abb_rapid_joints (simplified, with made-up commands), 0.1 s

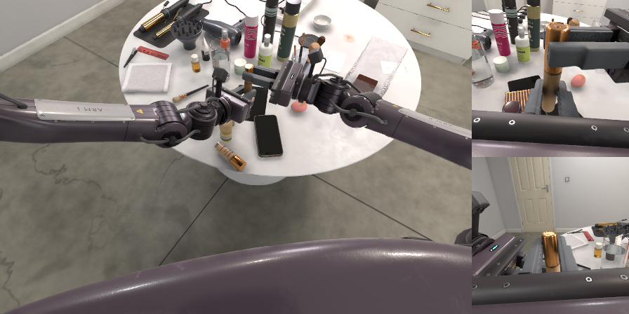R joints 40 62 -63 97 4 28 -117, 599 -137 989, 55 83 0, 83 -55 0, 20. L joints 87 17 -122 91 13 -28 -83, 600 -136 923, 66 -67 -34, -71 -71 0, 19. Torso joints 706. Camera 123 -14 1401, 50 -9 -86, -18 -98 0
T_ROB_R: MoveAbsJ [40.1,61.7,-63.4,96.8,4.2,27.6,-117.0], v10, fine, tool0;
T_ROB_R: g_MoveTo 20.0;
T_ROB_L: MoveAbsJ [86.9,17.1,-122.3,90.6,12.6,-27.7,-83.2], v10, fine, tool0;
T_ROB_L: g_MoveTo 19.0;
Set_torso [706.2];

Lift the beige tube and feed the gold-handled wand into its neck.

T_ROB_R: MoveAbsJ [36.4,62.6,-62.5,101.8,9.2,17.7,-117.5], v200, fine, tool0;
T_ROB_R: g_MoveTo 14.2;
T_ROB_L: MoveAbsJ [86.8,17.0,-122.3,90.5,12.7,-27.8,-83.2], v20, fine, tool0;
T_ROB_L: g_MoveTo 13.3;
